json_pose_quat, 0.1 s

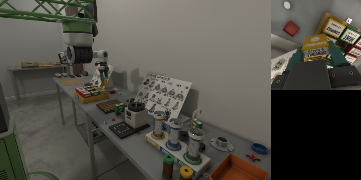R 666 429 177, 0 0 -100, -83 -56 0, 65. Base. Camera 75 -808 483, 59 75 -30, 79 -61 1
{"arm": {"position": [0.666, 0.429, 0.177], "rotation": [0.003, 0.883, -0.469, 0.000], "gripper": 0.065}, "base": [0.000, 0.000, 0.000]}

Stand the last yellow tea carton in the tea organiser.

{"arm": {"position": [0.639, 0.483, 0.177], "rotation": [-0.002, 0.797, -0.604, -0.001], "gripper": 0.062}}
